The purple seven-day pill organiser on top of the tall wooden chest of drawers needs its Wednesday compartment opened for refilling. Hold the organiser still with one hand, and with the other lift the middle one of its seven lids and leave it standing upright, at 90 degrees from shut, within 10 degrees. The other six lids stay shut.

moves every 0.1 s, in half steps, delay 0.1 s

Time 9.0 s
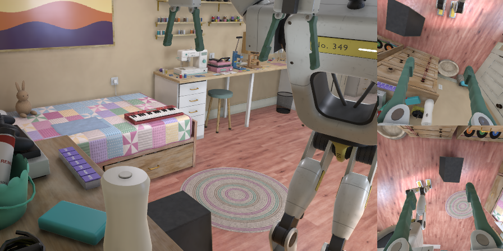C521 R498539523500600500424500565124e519455595 L566539463500600500576500435124e639452443

hold
R500504500 L500506500
R498516499e499514497 L500518500e495520491
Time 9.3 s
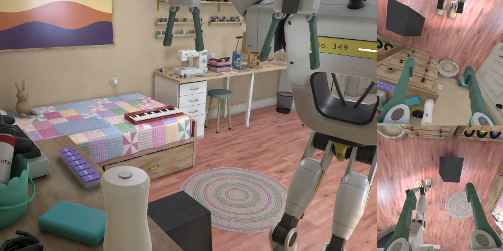C521 R498539524500600500424500565124e519455595 L566539463500600500576500435124e639452443

R498532499501500498500e500528496 L498530499e491538485
R500542500e499540497 L499542497501500498500e487552479
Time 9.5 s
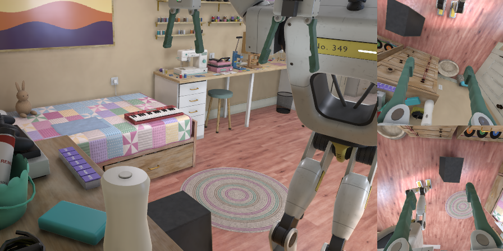C521 R497542523500600500424500565124e519456595 L566542463500600500576500435124e639453442

R499548497e496544500 L498546499e484558476
R500550500e494546500 L500550500e485560474
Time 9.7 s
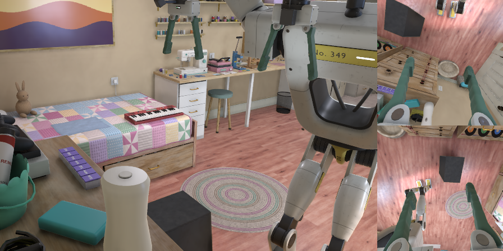C521 R497546523501600500424500565124e518460594 L566545463500600500576500435124e637459440

R500546500e496544500 L500546500500500500500e488554477
R500538500e497540501 L502540501e492548484
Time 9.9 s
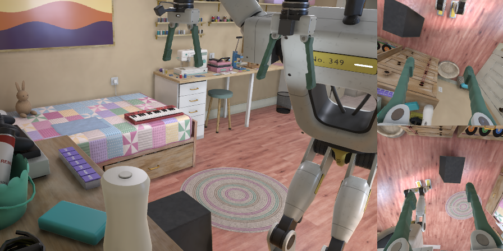C521 R497553523501600500424500564124e517465594 L566552463501600500576500435124e635466437

R502536501e498538499 L502536501e492546488
R502538501e497538501 L500538500e492546488
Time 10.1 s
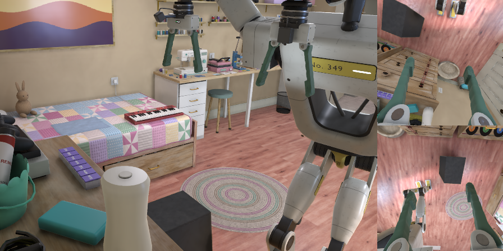C521 R497557523501600500424500565124e517470594 L566557463501600501576500435124e634471435

R500536500e498538499 L500536500e493544491
R498538499e498540499 L500538500e492546488
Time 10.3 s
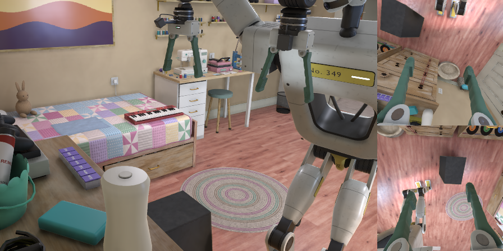C521 R498561523501600500424500565124e517474595 L566561463501600501576500435124e633476433

R500538500e497540501 L499538502e491546490
R500540500e497538501 L500540500e491546490
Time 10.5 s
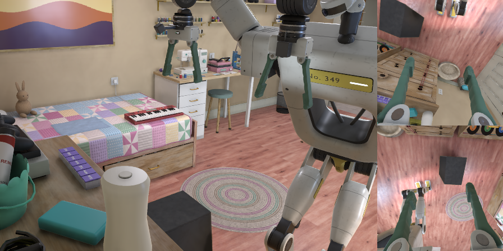C521 R497566523501600500424500565124e517479595 L566565463501600501576500435124e632481432

R500538500e499538502 L500538500e491544490
R500540500e499538502 L500540500e492546488
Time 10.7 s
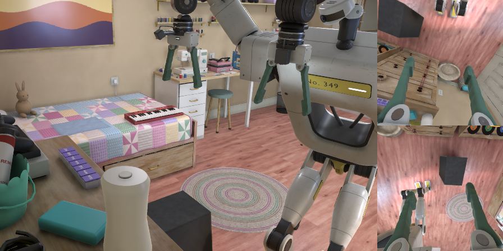C521 R497570523501600500424500565124e516483595 L566570463501600501576500435124e631487431

R502536501499500502500e501538503 L500536500e493544491
R502526501e506536502 L502528501e495538496
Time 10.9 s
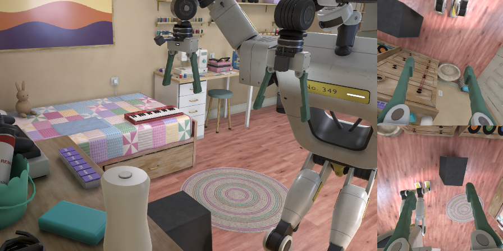C521 R497574523500600500424500565124e516487595 L566574463501600501576500435124e631492430

R501514503e506522502 L502514501497500501500e498522499
hold
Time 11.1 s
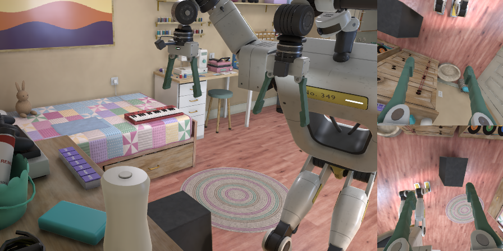C521 R498577523500600500424500565124e517491595 L566577463501600500576500435124e630496429

R500500500 L499500502500500500500
hold
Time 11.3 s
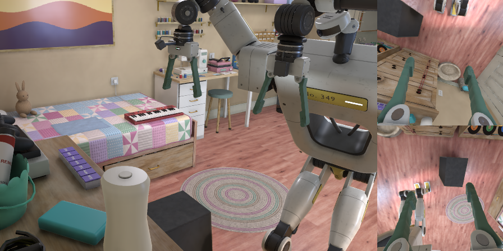C521 R498577524500600500424500565124e517492596 L566576463500600499576500435124e630497429

hold
hold
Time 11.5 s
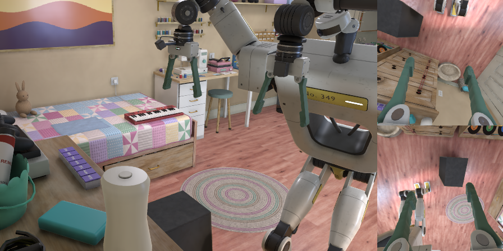C521 R498577524500600500424500565124e517492596 L566576463500600500576500435124e630497429

R488504488497494501460
R473508476493486501460
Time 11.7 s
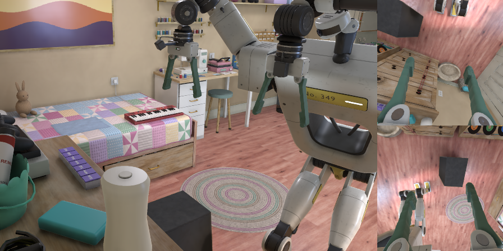C521 R497577523500600500423500564124e517492595 L566576463500600500576500435124e630497429

R459512463488478503460
R448514452485474505460
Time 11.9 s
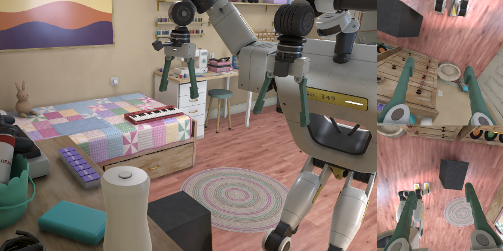C521 R494578520499600496419501559114e516492594 L566576463500600500576500435124e630497429

R444516448482472506460 L500500500
R441516445482470506464
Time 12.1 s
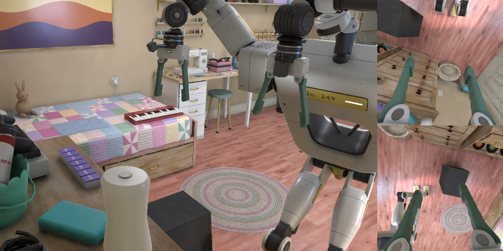C521 R488579514498600490413503550087e513494593 L566576463500600500576500435124e630497429

R441514445482470506500
R442514443481470505500
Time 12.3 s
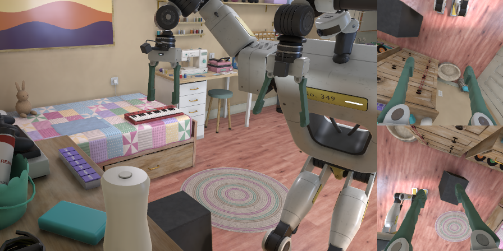C521 R481581509498599484408504539067e510496592 L566576463500600500576500435124e630497429

R442516443480468507500
R439516444480468507500
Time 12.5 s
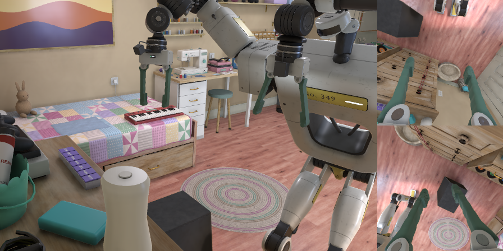C521 R475582502499597477404505528058e507499590 L566576463500600500576500435124e630497429

R441514445482470507500
R441514445482470507500
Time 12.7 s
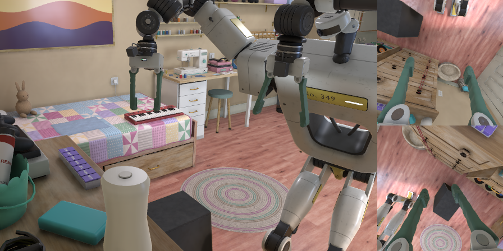C521 R468584496500596470401505516058e504501588 L566576463500600500576500435124e630497429

R442514443481470505500
R442514443481470505500
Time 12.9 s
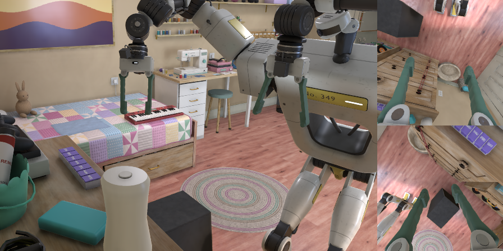C521 R462586490501594465400503504058e501503585 L566576463500600500576500435124e630497429

R441514445480470507500
R443514445480468507500
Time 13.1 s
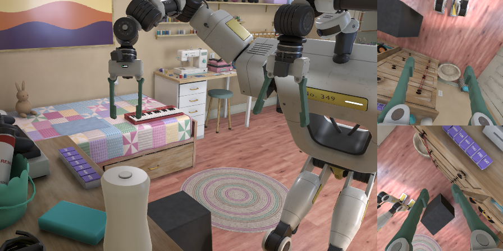C521 R455587484505591459400501492058e498506580 L566576463500600500576500435124e630497429

R443514444481468505500
R442514443482470506500
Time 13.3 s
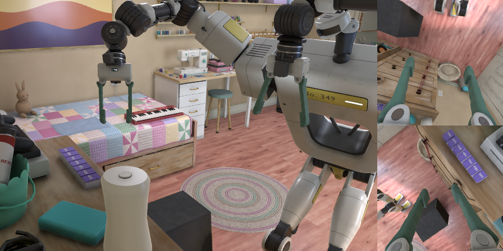C521 R449589478508588453402499480058e494510576 L566576463500600500576500435124e630497429

R442516443480470507500
R442514443480470507500
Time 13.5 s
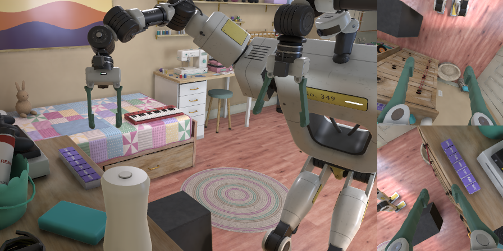C521 R442590472512585449405495469058e492513569 L566576463500600500576500435124e630497429

R443514445481470505500
R445514446481472505500
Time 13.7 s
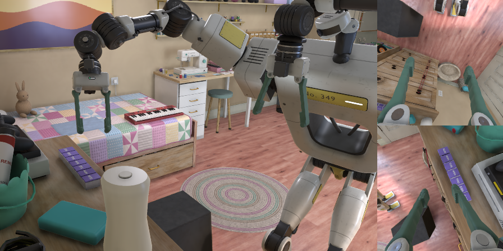C521 R436592466517582445410491458058e488518562 L566576463500600500576500435124e630497429

R451512451482474506500
R460510461487480505500
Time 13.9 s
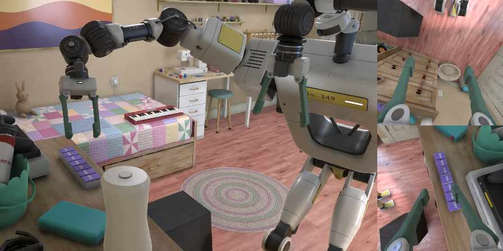C521 R430593461522579442415486449058e486526553 L566576463500600500576500435124e630497429

R470508472490486502500
R482506481493490501500
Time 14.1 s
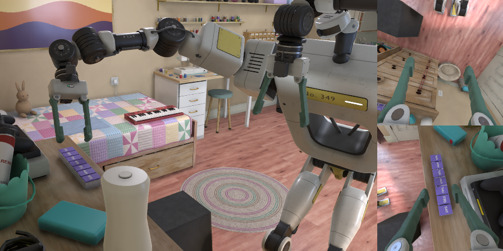C521 R426594457525577441419483444058e484534545 L566576463500600500576500435124e630497429

R491504490
R497500497497500501500
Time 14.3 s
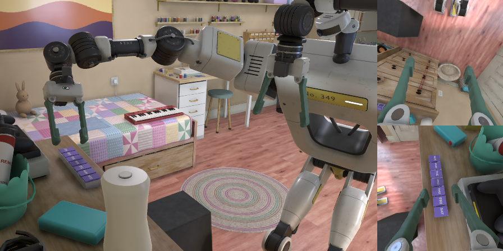C521 R424595455527576440421482441058e484540539 L566576463500600500576500435124e630497429

hold
hold
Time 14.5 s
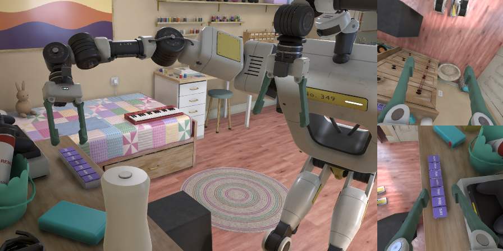C521 R424595455527575440421481442058e484541539 L566576463500600500576500435124e630497429

R501516498502500496500
R503532497505500493500
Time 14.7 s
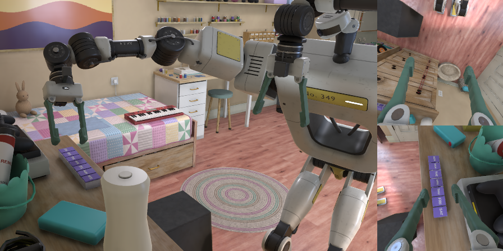C521 R424595455527575440421481442058e484541539 L566576463500600500576500435124e630497429

R506542496
R506542496502500496500
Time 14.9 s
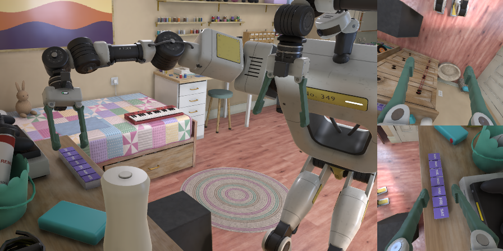C521 R425599455529576441420485441058e484544536 L566576463500600500576500435124e630497429

R505536498
R503530497
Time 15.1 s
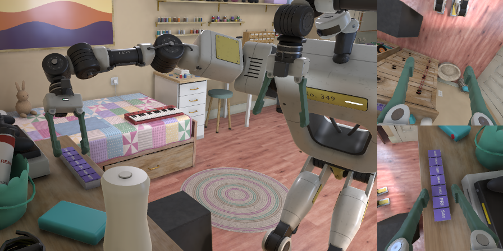C521 R425604455530575442420486441058e483546536 L566576463500600500576500435124e630497429

R501516498
hold
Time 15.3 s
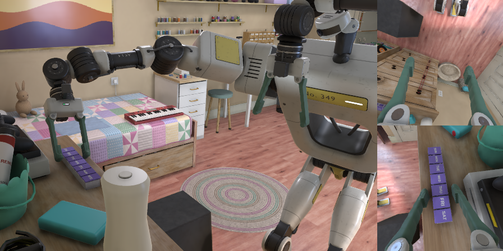C521 R426607454530575441420486441058e483548536 L566576463500600500576500435124e630497429

hold
R500500500502500501460
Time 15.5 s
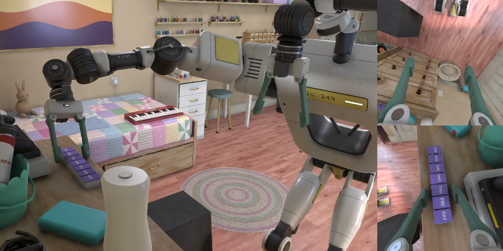C521 R426607454530575441420486441058e483548536 L566576463500600500576500435124e630497429

R500502500502500501460
R500502500500500500460
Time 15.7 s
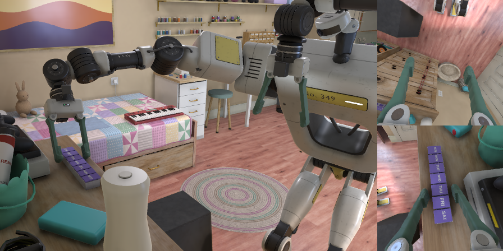C521 R426607454530576442420486441058e483548536 L566576463500600500576500435124e630497429

hold
R500500500500500500460
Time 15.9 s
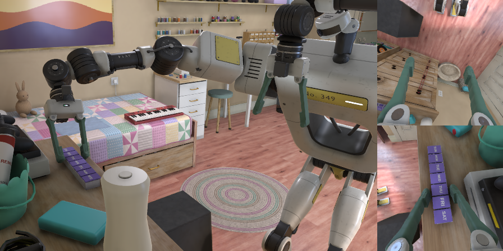C521 R426607454530576442420486441043e483548536 L566576463500600500576500435124e630497429

R500500500500500500460
hold
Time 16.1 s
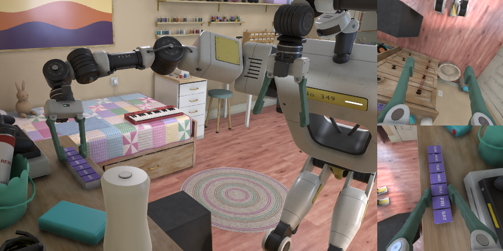C521 R426607454530576442420486441039e483548536 L566576463500600500576500435124e630497429

hold
hold
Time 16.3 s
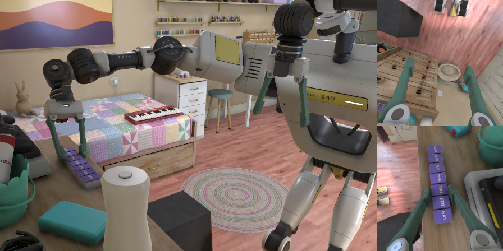C521 R426607454530576442420486441038e483548536 L566576463500600500576500435124e630497429

hold
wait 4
R500490500 L492502494502494505460
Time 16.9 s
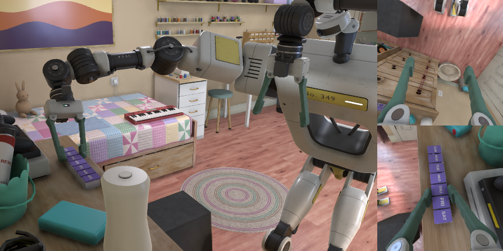C521 R426607454530576442420486441038e483548536 L566576463500600500576500435124e630497429

R502480501 L483506489504488510460e511508474
R507472503 L475510483507482514460e516514463
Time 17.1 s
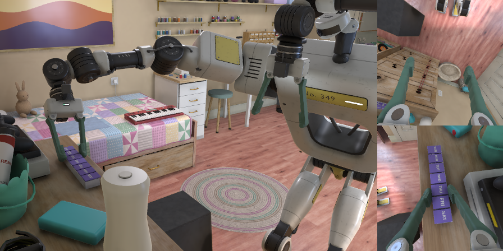C521 R425606454529576442420486441038e483548536 L564577463498600501578502438123e630497428

R517470507 L467512480510476517460
R531468513 L464514478511474520460
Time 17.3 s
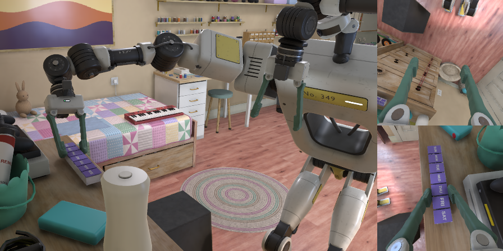C521 R426604455529576442420486441038e483545537 L562578461494600503581507442106e632499424

R546468515 L461514475510472522460
R557472513 L461512475510472522460
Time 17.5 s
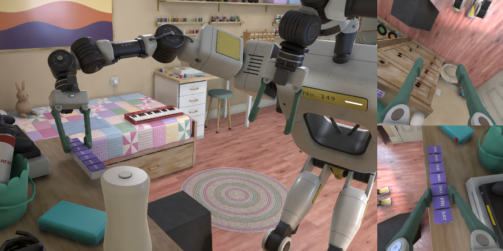C521 R430600456529576442420486441038e483539542 L557580458484599506587517453082e633502418

R563478509 L463512476510472522460
R567486506501506498500e511450561 L461514475510472522462
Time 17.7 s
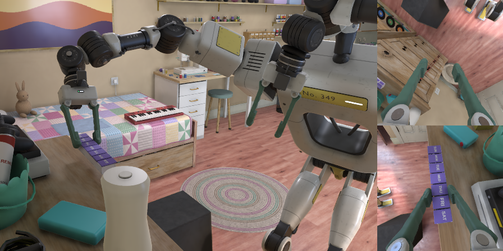C521 R437597457529576442420485442038e484531550 L553581455476597508590526464057e634506413

R568492505501512498500e513454566 L461514475510474522500
R568496503498514499500 L461512475510474522500
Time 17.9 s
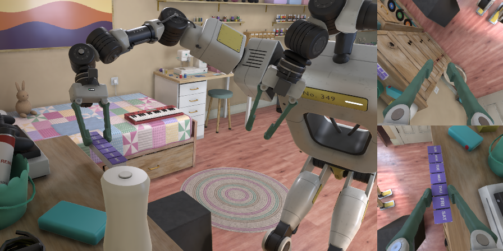C521 R444596458527576441418486444038e485526557 L548583453467594509591534474028e636510408

R568498498498514499500 L461512475512472523500
R567500496501514498500 L461512473512472523500
